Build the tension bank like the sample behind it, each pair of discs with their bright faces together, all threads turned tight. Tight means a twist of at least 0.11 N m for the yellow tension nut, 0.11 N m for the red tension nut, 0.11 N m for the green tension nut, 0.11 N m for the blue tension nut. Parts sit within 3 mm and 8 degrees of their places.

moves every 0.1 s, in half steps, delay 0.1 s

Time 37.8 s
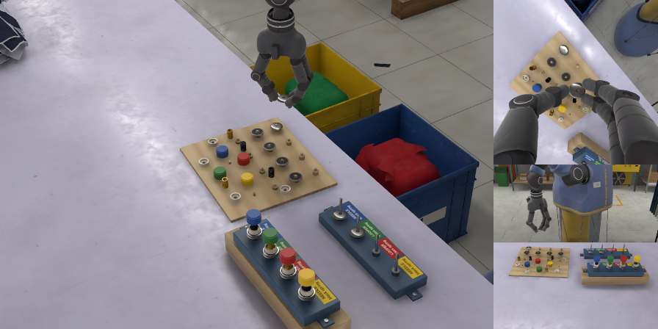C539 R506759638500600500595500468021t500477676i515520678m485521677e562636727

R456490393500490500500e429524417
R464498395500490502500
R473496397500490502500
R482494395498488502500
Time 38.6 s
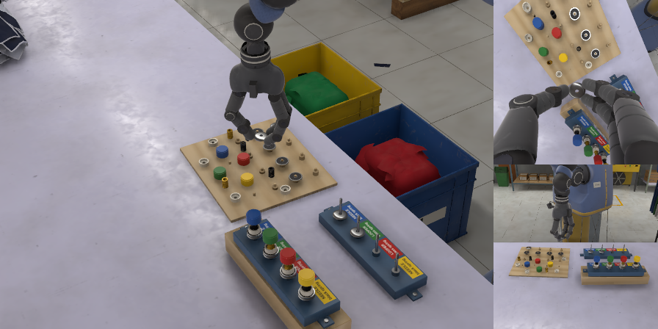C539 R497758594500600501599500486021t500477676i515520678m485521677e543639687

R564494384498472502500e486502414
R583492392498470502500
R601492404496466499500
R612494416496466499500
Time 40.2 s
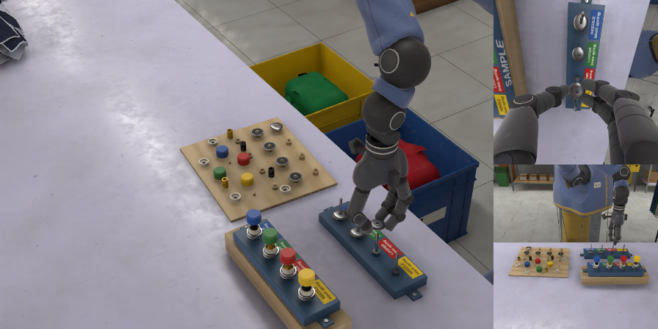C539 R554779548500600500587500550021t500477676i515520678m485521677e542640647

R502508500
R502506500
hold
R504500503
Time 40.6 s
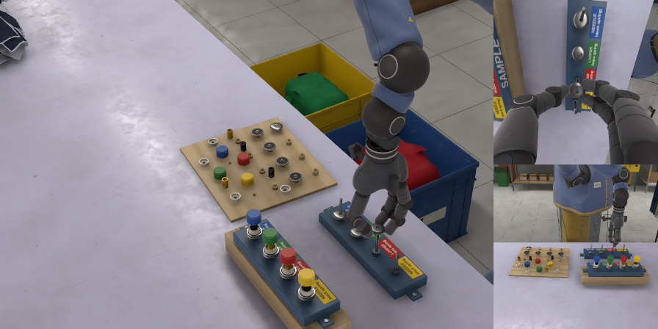C539 R553780548500600500587500550021t500477676i515520678m485521677e542641646

R504500503
hold
hold
hold
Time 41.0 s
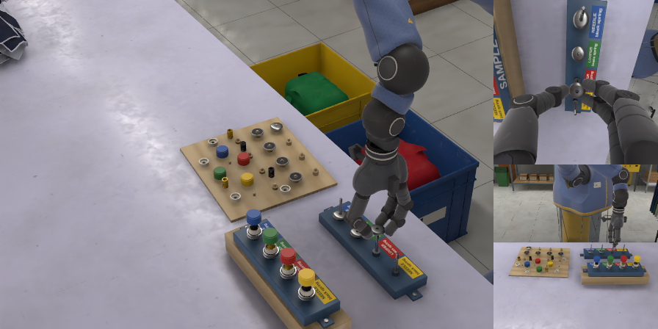C539 R553781548500600500587500550021t500477676i515520678m485521677e542641646

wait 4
R504502501
R504506501
R504508501
R504504501
R504504501
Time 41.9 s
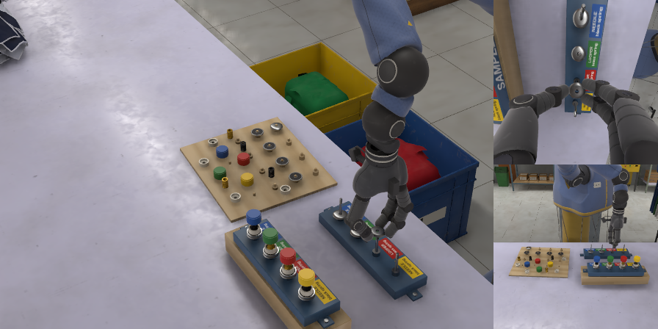C539 R554783548500600500587500550021t500477676i515520678m485521677e541642645

R504506501
R502514500
R502522500
R502532500
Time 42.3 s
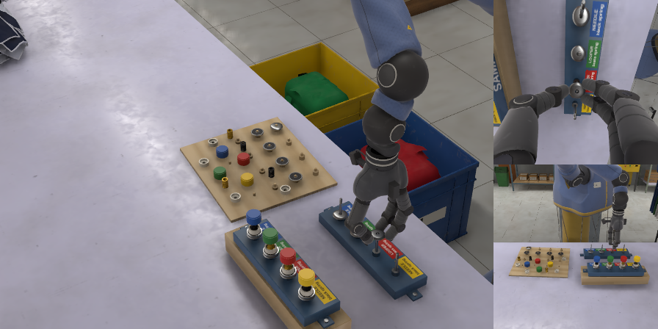C539 R554786548500600500587500550021t500477676i515520678m485521677e541643643

R504536501
R504532503
R504524503t500506498i500495498m500496499
R502514502t500502500i500498500m500498500
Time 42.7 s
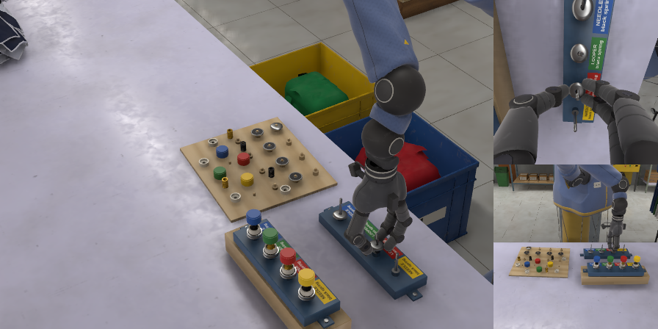C539 R554793548500600500587500550021t500477676i515520678m485521677e539647641

R502506500t500499500i500501500m500501500
Rt500498500i500502500m500502500
Rt500497500i500503500m500503500
Rt500496500i500504500m500504500
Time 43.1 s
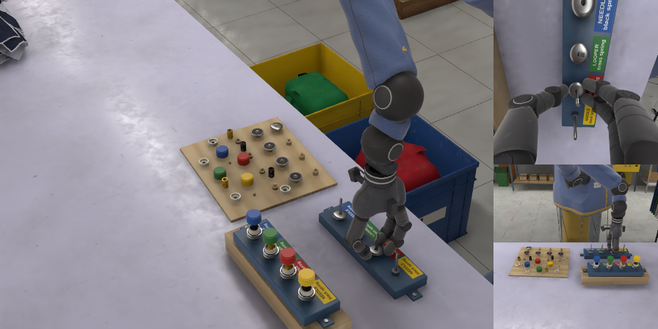C539 R554795548500600500587500550024t500475676i515522678m485522678e539647640

Rt500495500i500506500m500505500
hold
Rm500503500
R502492500
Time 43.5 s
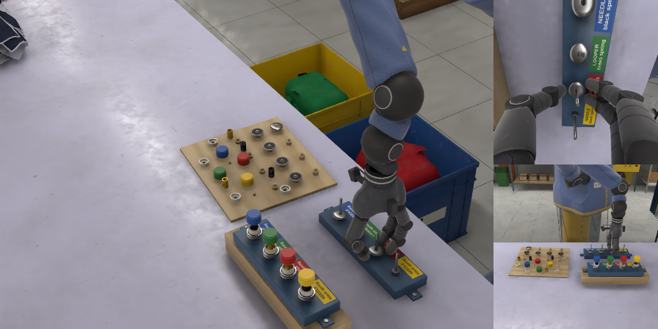C539 R554795548500600500587500550035t500470677i515527678m485527678e539647640

R504468501500502500500
R504438501
R504414501500504500500
R502402502500506500500
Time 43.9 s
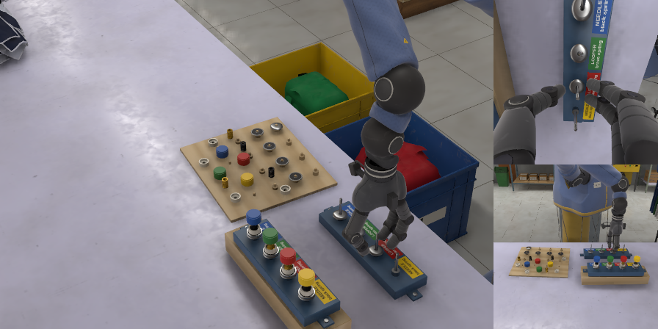C539 R554787548500600500587500549036t500470677i515528678m485528678e541642645

R491388506500508500500e520464545
R475380515502512500500e518466553
R440402533502522500500
R407434549502530500500
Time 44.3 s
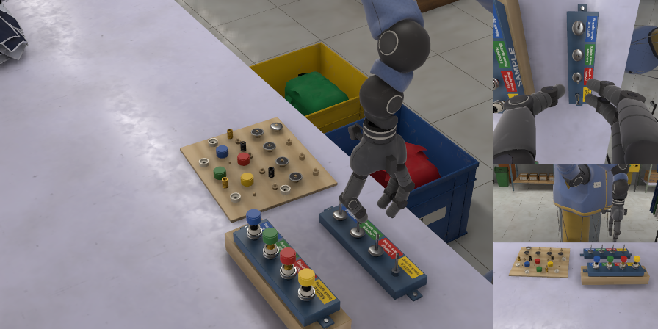C539 R550764550500600499591500542036t500470676i515528678m485528678e545635657

R386470563502534500500
R380490572502534500500
R384500583502532500500
R390500590502530502500
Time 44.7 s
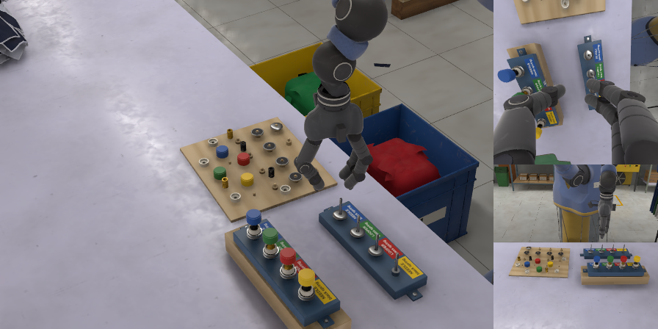C539 R526758563501600500598499519036t500470677i515528678m485528678e541640672

R401500601502530502500
R411500609502528502500
R426500618502526502500
R438500620502524502500e513506578
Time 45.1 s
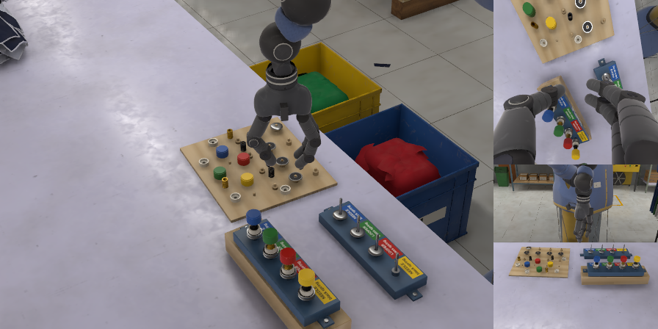C539 R505758584501600499600499499036t500470677i515528678m485528678e538647691

R455500626504522503500e545458562
R469498626504518503500e565432552
R485496628502516502500e564444558
R495498627502514500500e551474571
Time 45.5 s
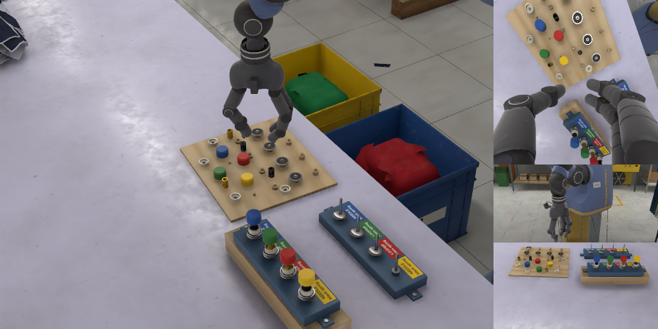C539 R496758610500600499599500484036t500470677i515528678m485528678e550637706

R505498627502514500500e541494581
R514500623502512500500e542502586
R525498623502510500500e550498585
R538500626502510500500e559498585
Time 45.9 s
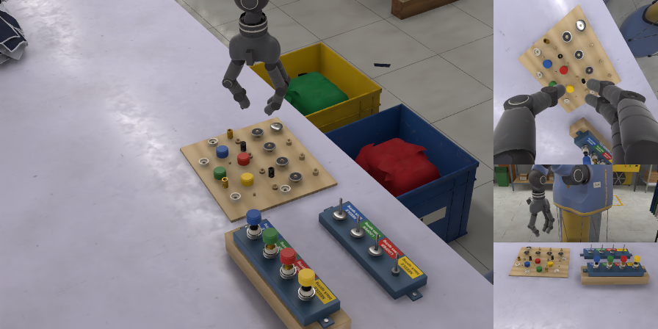C539 R496758637500600499597500474036t500470677i515528678m485528678e561635726

R543512625502512500500e559500583
R540552606
R529588579
R518608544
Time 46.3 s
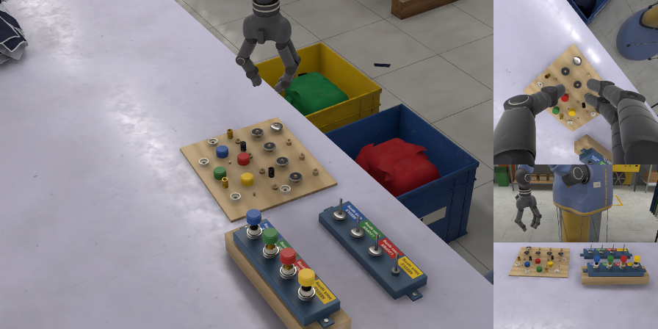C539 R504765661500600499595500468036t500470677i515528678m485528678e570638742

R509600518502498498500
R505576503
R504550499502498502500
R504530499
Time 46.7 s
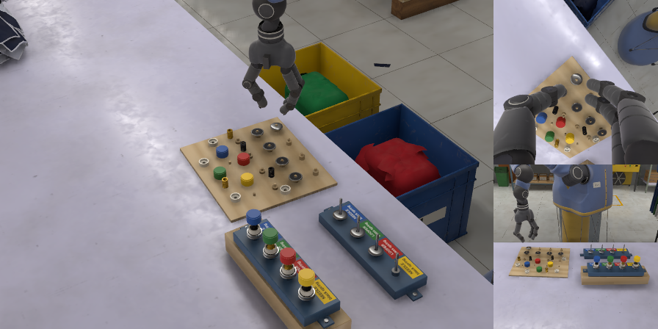C539 R505785666501600500595499469036t500470677i515528678m485528678e564646742

R504518499
R502508500500500500500
hold
hold
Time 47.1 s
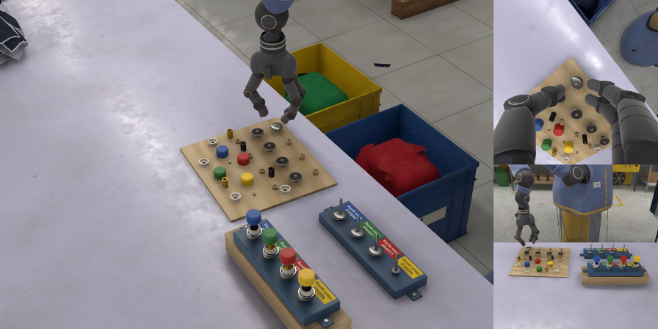C539 R505789666500600500595500470036t500470677i515528678m485528678e562647742

hold
R504514501
R502530502
R502536502
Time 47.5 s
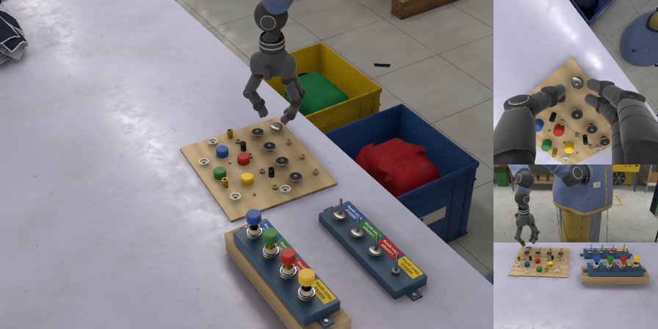C539 R506791666500600500595500470036t500470677i515528678m485528678e561649742

R502530500
R504522501
R504514499
hold
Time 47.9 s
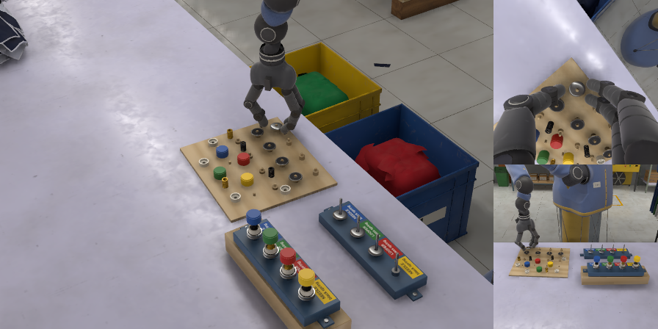C539 R505798666500600500595500470036t500470676i515528678m485528678e558652741

R502500500
hold
Rt500504500i500495500m500495500
hold
Rt500504500
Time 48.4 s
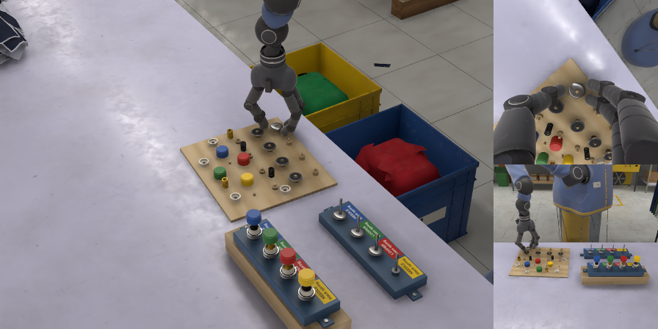C539 R505798666500600500595500470033t500471676i515526678m485526678e558652741

Rt500504500i500495500m500495500
Rt500504500i500495500m500495500
Rt500504500i500495500m500495500
Rt500505500i500501500m500501500
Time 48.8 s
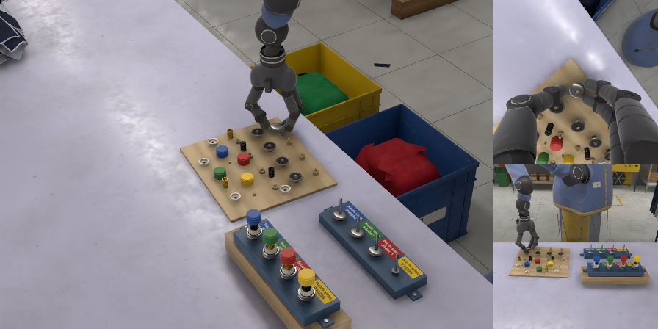C539 R505798666500600500595501470025t500475676i515522678m485521678e558652741

Rt500501500i500501500m500501500
Rt500503499i500496499m500496499
Rt500506498i500492498m500492498
Rt500509497i500490497m500490497
hold
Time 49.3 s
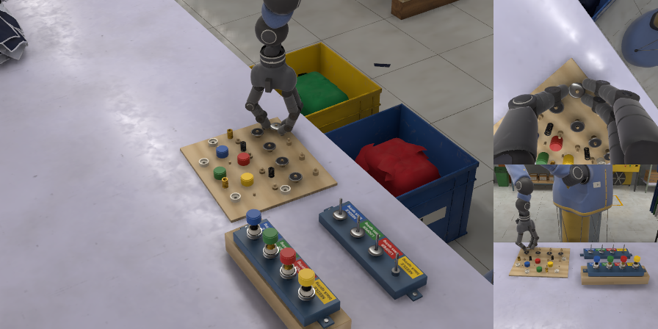C539 R505798666500600500595500470021t500477676i515520678m485520678e558652741

Rt500509497
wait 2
R502492500
R502484500
R502466500
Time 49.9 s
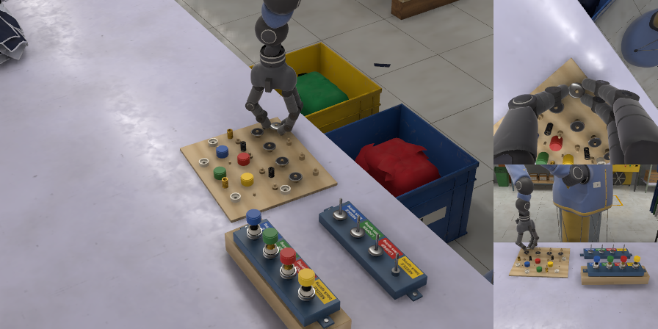C539 R505797666500600500595500470021t500477676i515520678m485520678e559651741

R502446500
R503416496500502500500
R500390492500504500500
R496374481
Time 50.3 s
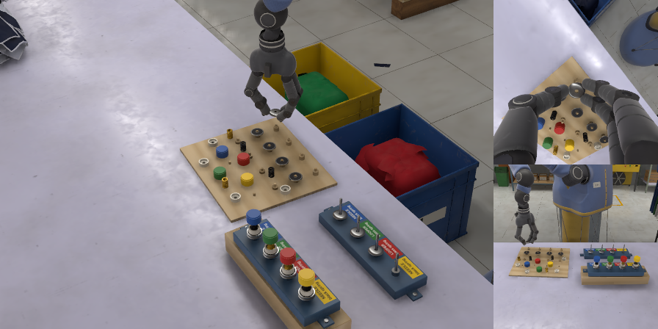C539 R505778664500600500595500468021t500477676i515520678m485519678e566644742

R490374467
R482394437
R474424407500494498500
R468462382500490498500e440494413
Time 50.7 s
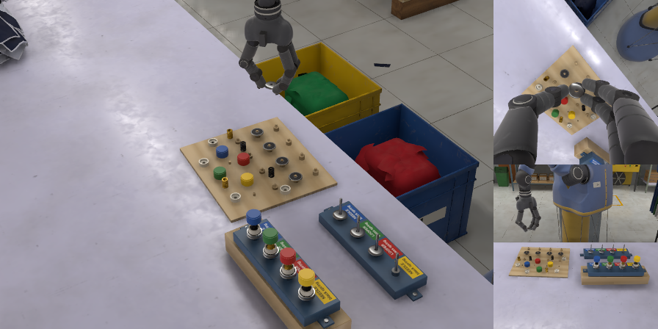C539 R502759652500600500595500469021t500477676i515520678m485519678e567636734

R471488370500486500500e430504402
R479500371500486500500e431512405
R487498379498486500500e433526417
R497496381498486502500e440526421
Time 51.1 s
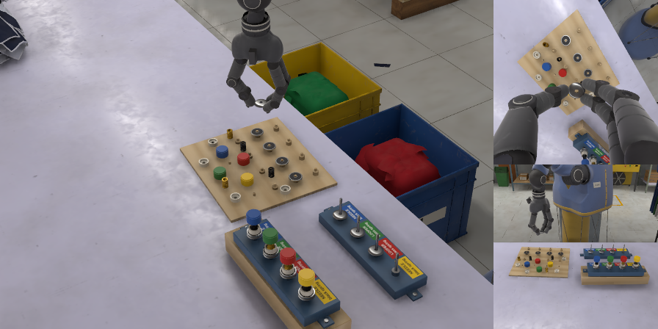C539 R496758626501600501598500479021t500477676i515520678m485519678e554636715

R503496380498486502500e440534421
R511498380498484502500e437546424
R519498383498484500500e445540426
R527496385498484500500
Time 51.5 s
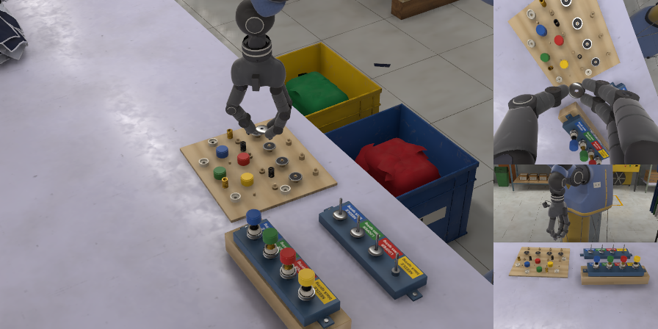C539 R499758597500600501600500491021t500477676i515520678m485519678e543642697

R541494384498482502500
R556494381498478502500
R570494383498476500500
R577496389498476500500
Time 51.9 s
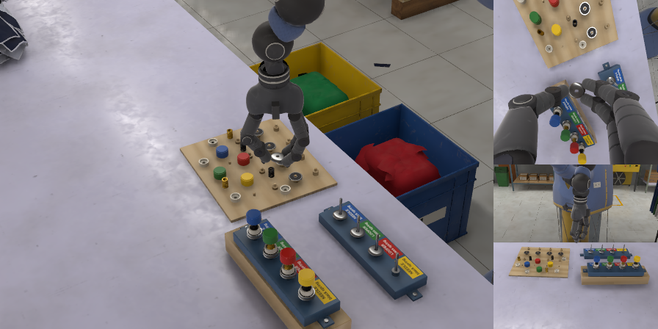C539 R509758575500600501600500505021t500477676i515520678m485519678e543638676

R586496397496476499500
R594494404496476499500
R605494413498474500500e503500431
R612494418498474500500e496510436
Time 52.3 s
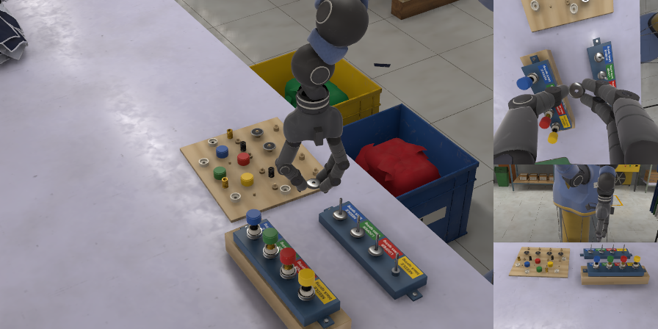C539 R528758554500600501597500523021t500477676i515520678m485519678e546634659

R615496425498474500500e489520441
R615502433498474500500e492520439
R614520439498474500500e499516433
R600540448498476498500e495522432
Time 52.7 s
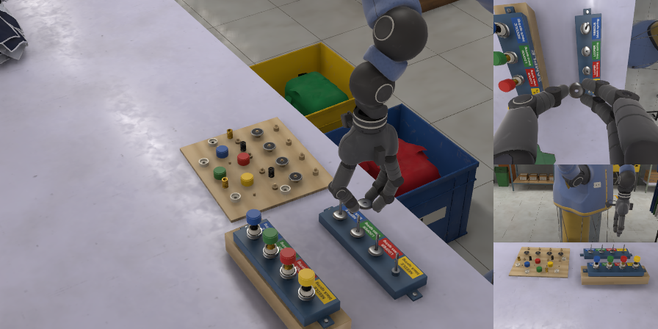C539 R552760539499600501591501541021t500477676i515520678m485519678e546636645

R572564465498482498500e472552446
R538574483498488498500e465560462
R513566496e472548478
R506544501
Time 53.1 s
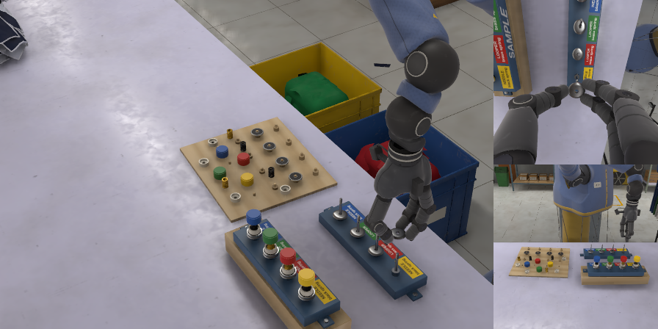C539 R561775534500600501587500550021t500477676i515520678m485519678e542644635

R505526503
R504516503
R502512500
R502510500
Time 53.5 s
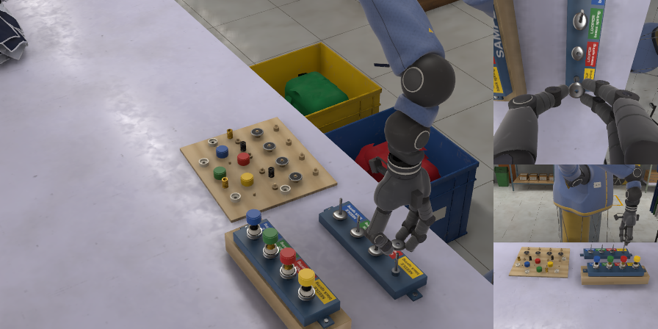C539 R562779534500600500587500550021t500477676i515520678m485519678e541647634

R502506500
R502504502
R504502503
R504502501
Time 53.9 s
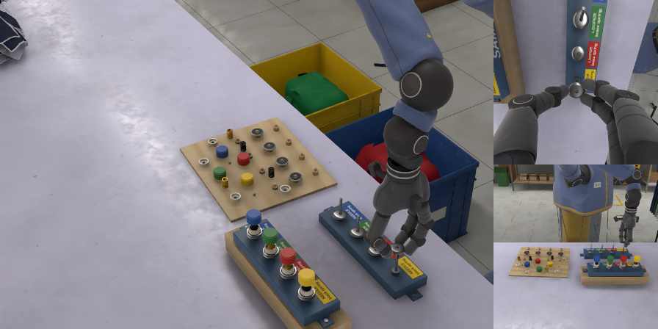C539 R562781534500600500587500550021t500477676i515520678m485519678e540648633

hold
hold
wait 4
R504500501
R506504501
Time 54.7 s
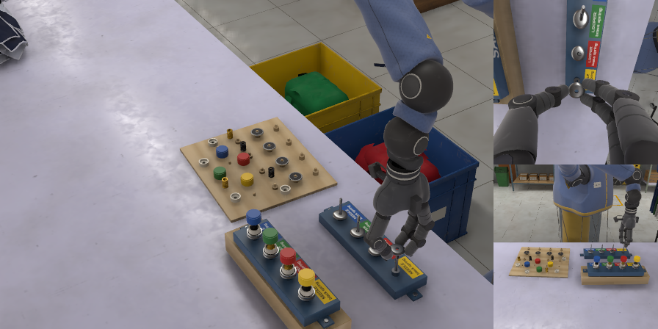C539 R562781534500600500587500550021t500477676i515520678m485519678e540648633

R506506501
R504506503
R504506503
R502506502
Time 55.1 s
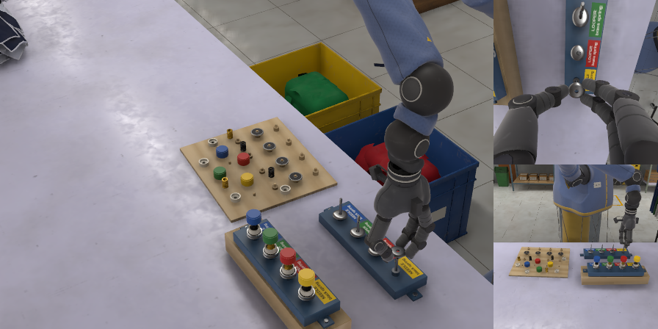C539 R562783534500600500587500550021t500477676i515520678m485519678e540649632

R502514500
R504524501
R504534501
R502536502
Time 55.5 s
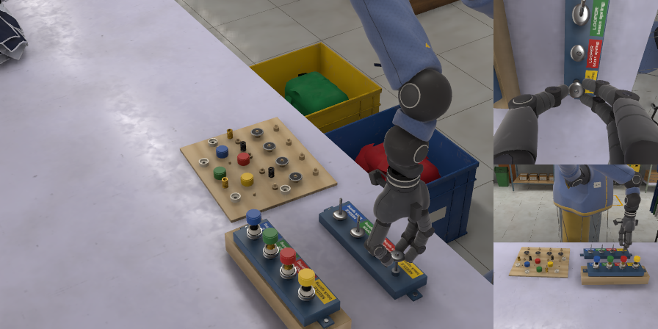C539 R562789534500600500587499550021t500477676i515520678m485519678e539651630

R502532502
R504524503t500506498i500494498m500495498
R504514501t500502499i500498499m500498499
R502506500t500499500i500501500m500501500
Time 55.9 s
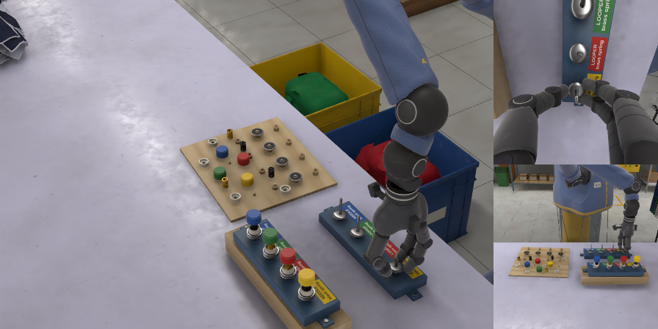C539 R562795534501600500587499550021t500476676i515520678m485520678e538654628

Rt500498500i500502500m500502500
Rt500497500i500504500m500503500
Rt500496500i500504500m500504500
Rt500495500i500506500m500507500
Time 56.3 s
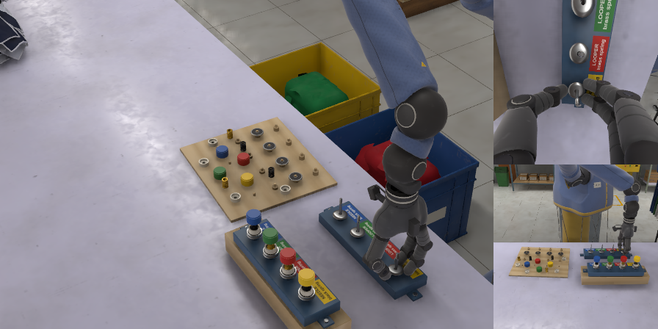C539 R562795534500600500587500550027t500474676i515523678m485522678e538654628

Rt500498500
R504492501t500499500
R504468501e500496510
R504438503500502502500e504482519
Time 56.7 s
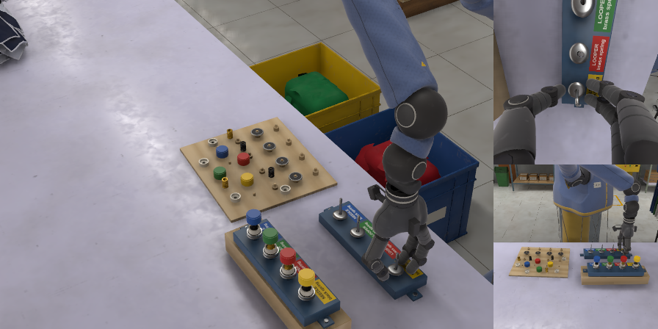C539 R562794534501600500587499550035t500470676i515528678m485528678e538653629

R502414502500506502500e511470527
R502402500500508500500e515464527
R493388503500514500500e518460534
R478378506502522500500e517460540
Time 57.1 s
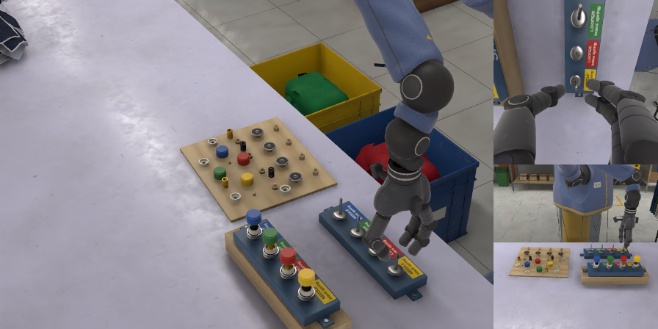C539 R562776534500600499589500546036t500470676i515528678m485528678e541645637

R440400517502536500500e505478546
R403432526502546500500
R378468539502550498500
R372488548500552500500
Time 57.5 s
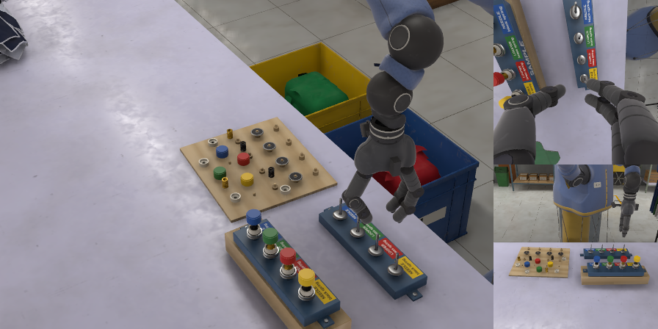C539 R547758538500600500598500520036t500470676i515528678m485528678e540643648

R375500563502552502500
R384500579502552502500e484516562
R399498596502550502500e485514577
R417498612502546502500e480526592
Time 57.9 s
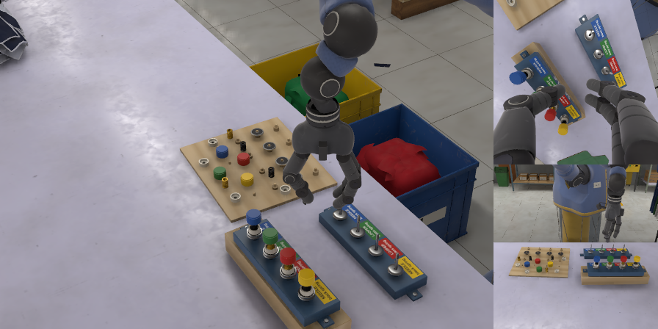C539 R521758552501600500599499483036t500470676i515528678m485528678e536647663

R441500623502542502500
R460502629502538502500
R485500617502530500500
R500498602502522500500
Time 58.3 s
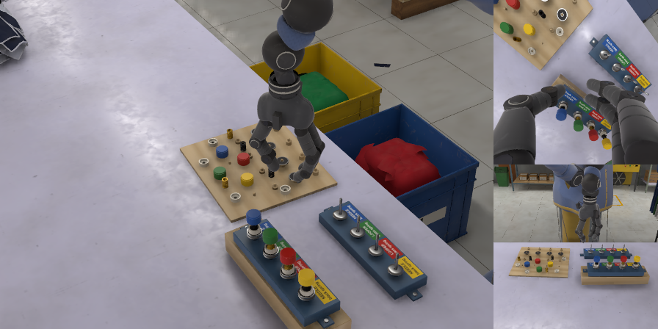C539 R509758577500600499589499455036t500470676i515528678m485528678e532656688

R508498591504518501500
R514500582504516501500
R518502573504512501500e504530564
R519502569502510500500e517506558
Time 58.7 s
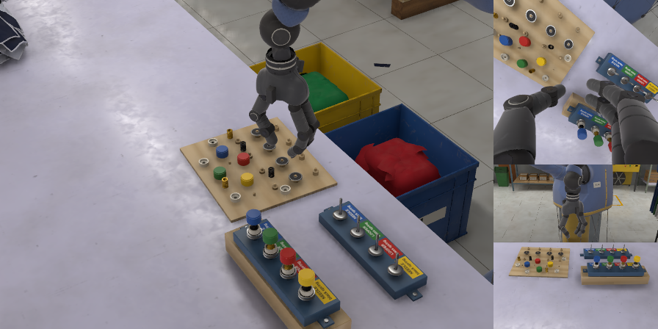C539 R510758596500600499583499444036t500470676i515528678m485528678e531665705

R521502567502510500500e528484554
R524532566502510500500e535466548
R524578564502510500500e542450535
R517604550502510500500e530456512
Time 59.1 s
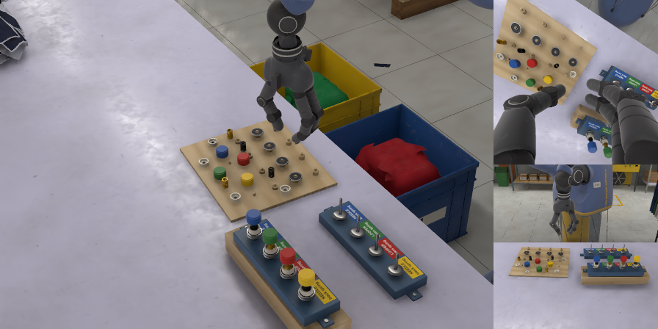C539 R514766611500600500578500437036t500470676i515528678m485528678e539658716

R511604529e500498498
R504586511e480530496
R502564502
R504538503
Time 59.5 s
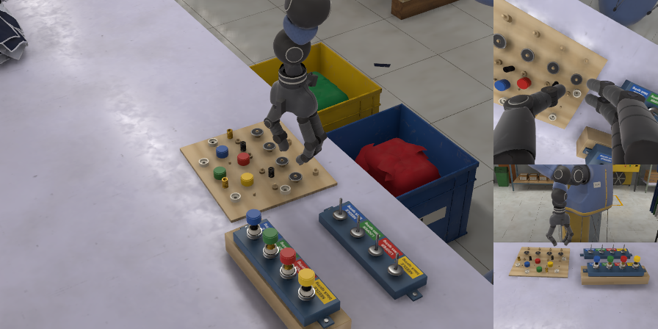C539 R514784615500600500576500435036t500470676i515528678m485528678e538660715

R506522501
R504510501
hold
hold
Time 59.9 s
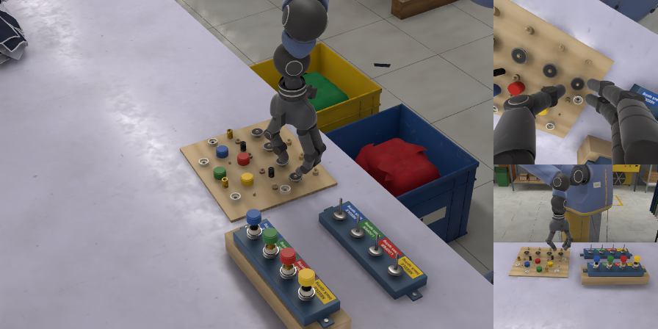C539 R515789616500600500576500435036t500470676i515528678m485528678e536662715

hold
R504514499
R507530497
R505536497
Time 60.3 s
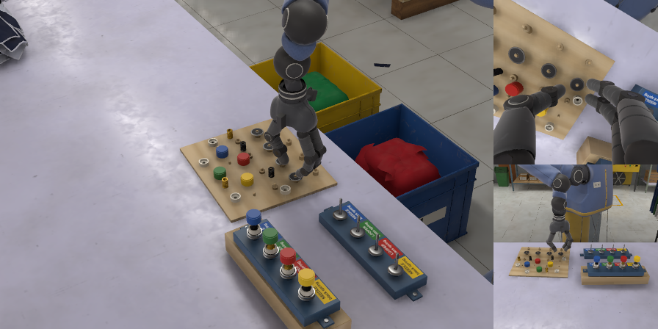C539 R515792615500600500576500435036t500470676i515528678m485528678e535665714

R502528500
R504520501
R504514501
R504506501
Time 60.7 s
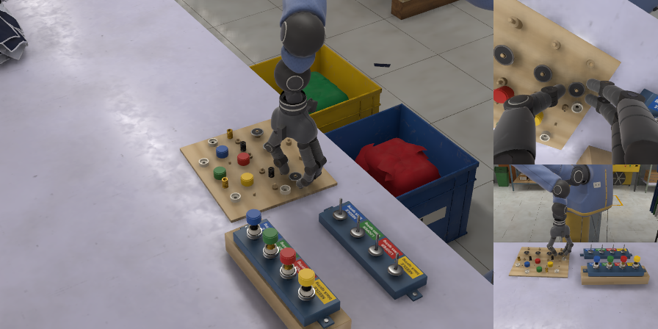C539 R515798615500600500576500435036t500470676i515528678m485528678e533668713

hold
hold
Rt500503500i500496500m500496500
Rt500504500i500495500m500495500
Ri500495500
